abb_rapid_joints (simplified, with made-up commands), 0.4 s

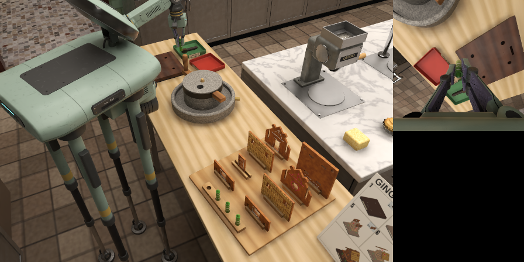R joints -75 109 70 89 69 107 124, 679 217 198, 3 -3 -100, -57 82 -4, 13. Torso joints 618. Base. Camera -392 -930 1045, 51 51 -69, 67 -74 -5
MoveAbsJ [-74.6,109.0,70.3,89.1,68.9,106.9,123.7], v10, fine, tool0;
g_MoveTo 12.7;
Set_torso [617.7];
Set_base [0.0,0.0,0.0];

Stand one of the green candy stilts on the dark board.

MoveAbsJ [-80.3,106.2,77.9,92.6,72.8,100.6,127.6], v300, fine, tool0;
g_MoveTo 7.6;
Set_base [-0.1,0.1,0.0];
